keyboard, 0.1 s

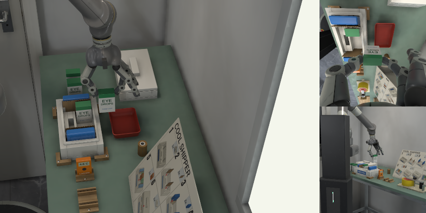R -125 1190 1323, 5 99 -13, 99 -3 16, 49, tips 0 -37 176, 30 101 174, 0 35 178, -30 97 175. Base. Camera 1394, 3 69 72, 100 -4 0

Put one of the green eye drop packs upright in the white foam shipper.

> a18 s11 i1 x15
